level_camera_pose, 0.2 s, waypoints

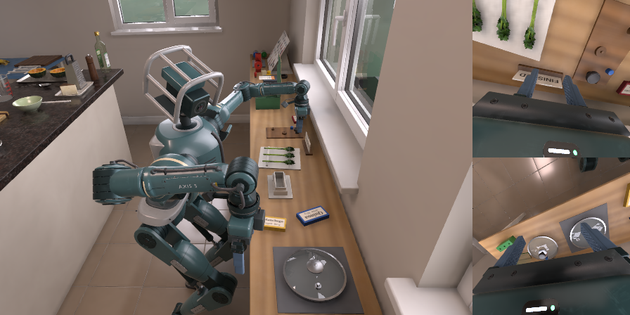R -1 582 514, 0 100 0, 22 0 98, 110. L 289 750 1430, -1 100 -1, 5 1 100, 50. Base. Camera 859, -2 54 84, 100 4 0
R500645378500600500522500598110 L572687607499600499505501600050 B500500500

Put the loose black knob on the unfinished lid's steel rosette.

L574688621499600500504500600050
